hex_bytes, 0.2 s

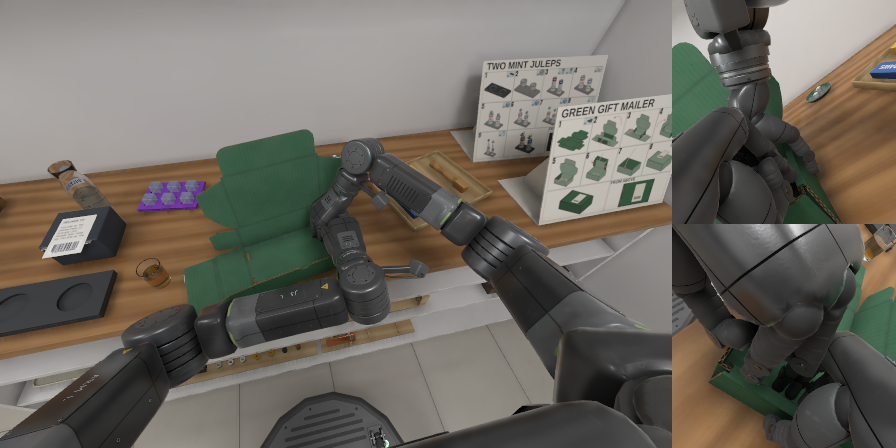R 1 548 421, 16 98 8, -90 18 -40, 22, tips 16 28 124, 21 64 125, 4 65 125, -13 62 122, -28 63 109. L 25 504 374, -9 87 48, 19 49 -85, 0, tips 21 -44 80, 17 -50 125, 6 -44 75, -10 -40 66, -22 -39 60. Base. Head -12 48. Camera 1385, 1 77 64, 100 -1 0

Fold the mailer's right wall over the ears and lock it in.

8097EC815800800800F7A7F27B881980082E80E8008028138007F48017FE7F2800800800800800800800FFF800800800800800800800800800800800800800800800800800800800800
